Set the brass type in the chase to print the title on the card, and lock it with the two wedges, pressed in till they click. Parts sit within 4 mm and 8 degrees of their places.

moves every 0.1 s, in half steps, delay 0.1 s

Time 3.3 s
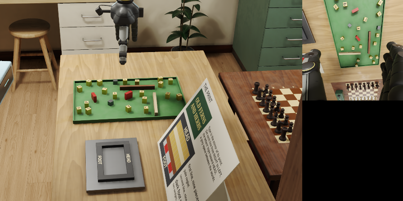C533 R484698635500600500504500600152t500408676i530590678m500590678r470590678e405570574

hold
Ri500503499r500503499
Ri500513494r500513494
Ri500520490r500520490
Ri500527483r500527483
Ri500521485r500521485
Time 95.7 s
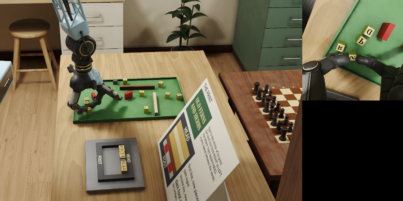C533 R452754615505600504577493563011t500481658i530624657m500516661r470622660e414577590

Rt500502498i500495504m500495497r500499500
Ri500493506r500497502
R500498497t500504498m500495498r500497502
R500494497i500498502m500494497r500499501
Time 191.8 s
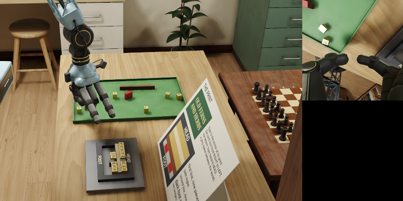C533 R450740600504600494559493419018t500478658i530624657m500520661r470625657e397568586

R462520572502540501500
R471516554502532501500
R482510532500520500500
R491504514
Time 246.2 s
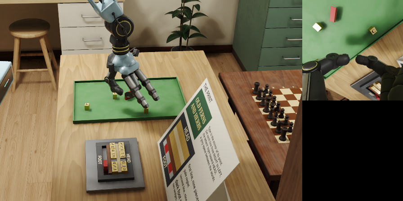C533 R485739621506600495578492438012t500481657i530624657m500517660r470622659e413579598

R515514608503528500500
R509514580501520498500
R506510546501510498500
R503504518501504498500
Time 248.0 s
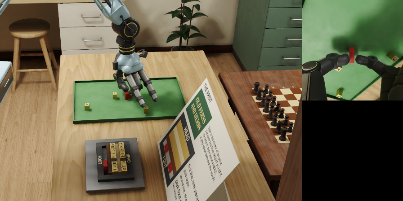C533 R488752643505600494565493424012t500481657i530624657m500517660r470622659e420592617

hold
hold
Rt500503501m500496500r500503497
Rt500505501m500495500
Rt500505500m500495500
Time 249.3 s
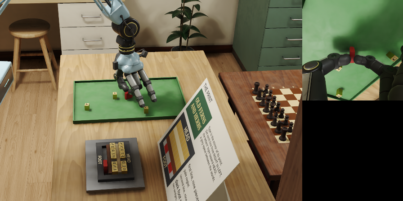C533 R488752643505600494565493424005t500484658i530614665m500512660r470617663e419591617

R500462500t500505497i500493505m500493496r500492506
R499452494500498500500t500506497i500493504m500492496r500495504
R497450485500496500500i500494503m500490495r500495503
R492458460500488500500t500507496i500494503r500496502
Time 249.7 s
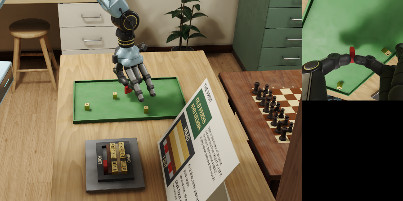C533 R488743642505600495565493425004t500484658i530606671m500512660r470611668e416587614

R485472423499476502500i500495503m500489494r500498501
R478486391500466503500t500508496i500494503m500488494r500495503
R476494374502462501500i500495503r500493504
R475498370500462500500
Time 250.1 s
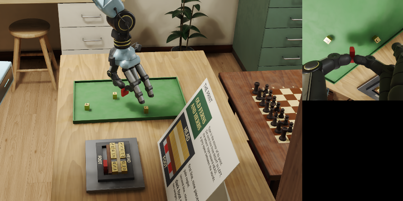C533 R484738624506600496579493439004t500484658i530599674m500512660r470606671e412580603

R474498377499462502500t500508495i500497502r500495502
R476500384499464502500i500497501m500488493r500496502
R479500390499466502500r500496502
R480500395499468502500r500496502
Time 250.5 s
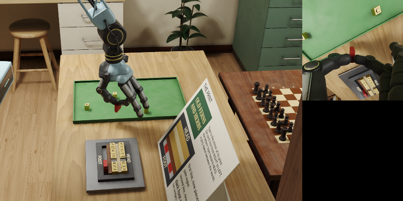C533 R479738598507600497593493463004t500484658i530595676m500512661r470599675e411574585

R480500398499470502500
R480502401499470502500
R481502404500472500500e491492454
R481506404500472500500e493494468
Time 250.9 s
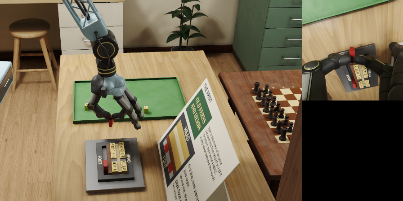C533 R475738577507600499599493485004t500484658i530594676m500512661r470595676e409572571

R480512401499470502500e499498470
R480518398499468502500e507504467
R484516422500476500500e509504471
R490510456498486499500
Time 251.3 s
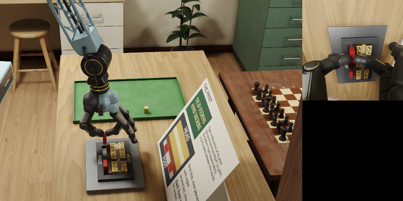C533 R471741556507600501600493507004t500484658i530594676m500512661r470595676e409571563

R496504483
hold
R501500498
R502500501
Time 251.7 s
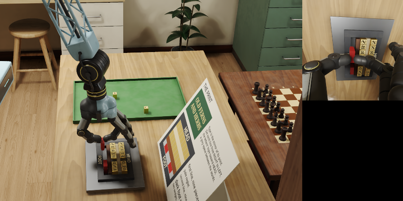C533 R470742552507600500599493511004t500484658i530594676m500512661r470595676e409572560

hold
hold
R498508499500498500500
R498516499
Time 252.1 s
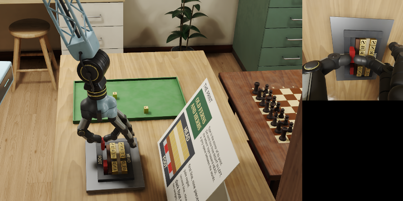C533 R470742552507600500599493511004t500484658i530594676m500512661r470595676e410572561

R500520500500498500500
R503518500
R507512501
R510508500
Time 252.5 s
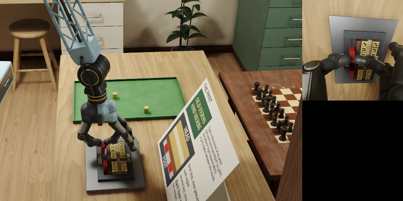C533 R471746552507600500599493513004t500484658i530594676m500512661r470595676e413574560

R504508501
R500512500
R500512500
R500510500
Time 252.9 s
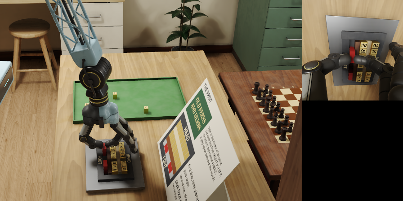C533 R472748552507600500599493513004t500484658i530594676m500512661r470595676e416575560

R497506500
hold
R500500500
hold
Rt500509494i500501500m500486491r500500499
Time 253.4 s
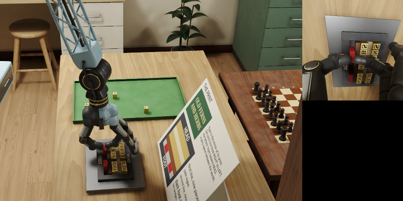C533 R472750552507600500599493513004t500484658i530594676m500512661r470595676e417576559

R500502500t500514491i500502499m500479486r500501499
R500504500t500515491i500501500m500477485
R500508500t500515490m500476484r500501500
R500510500i500499500r500499501
R500512500
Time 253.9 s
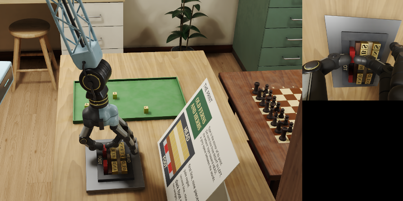C533 R472750552507600500599493513004t500485658i530596676m500512660r470596675e417576559

R500516500
R500516500
hold
R500512500
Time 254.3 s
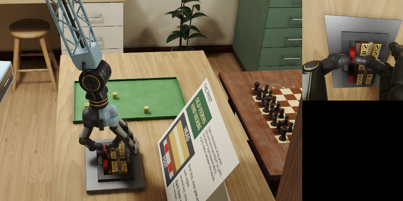C533 R472751552507600500599493513005t500484658i530595676m500512660r470595676e418577559

R500508500
R500504500
R500500500
R500496500
hold
R500496500
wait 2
Rt500508495m500487493
R500498500t500500499m500499500
Rt500499500m500501500
R500500500
Rt500498500m500502500
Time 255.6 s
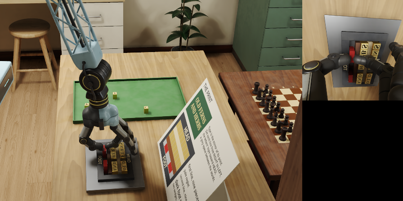C533 R472750552507600500599493513005t500484658i530595676m500512661r470595676e417576559

Ri500502499m500503500r500502499
R500496500t500495500i500507497m500506500r500507497
R500488500t500493500i500518490m500508500r500517491
R500470497t500493499i500520488m500508499r500517490
R501454493i500519488r500515490
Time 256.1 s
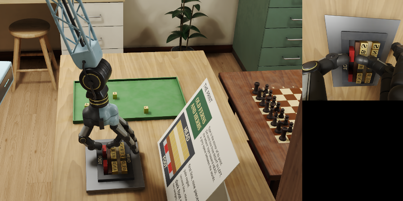C533 R472749552507600500599493513015t500479658i530603672m500517661r470603673e416576560

R504436483t500498500i500512492r500512491
R506426471502500501500i500508494r500511491
R509422461
R512424458i500502498
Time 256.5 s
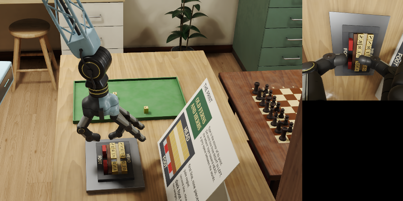C533 R472736548507600501599493513024t500475658i530622659m500523660r470620661e405570559

R509432461r500502498
R508444465
R506464477
R505482488
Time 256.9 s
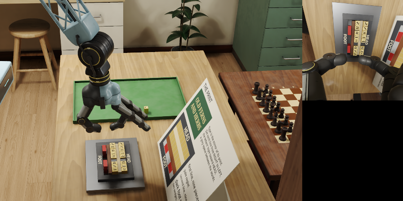C533 R474721540507600501599493513024t500475658i530624657m500523660r470624657e394565557

hold
R500500497
hold
R500500500
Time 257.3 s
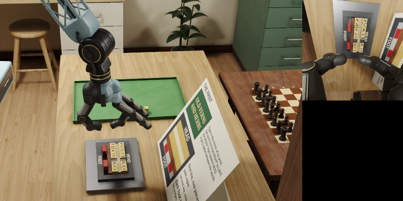C533 R475719539507600501599493513024t500475658i530624657m500523660r470624657e393565557

hold
hold
hold
hold
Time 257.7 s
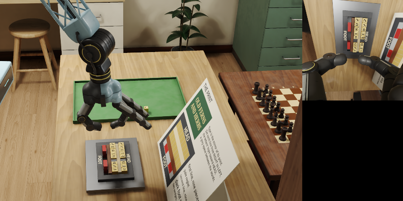C533 R475719538507600501599493513024t500475658i530624657m500523660r470624657e393565557

hold
hold
hold
hold
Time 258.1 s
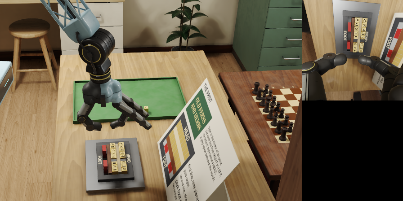C533 R475719539507600501599493513024t500475658i530624657m500523660r470624657e393565557

done
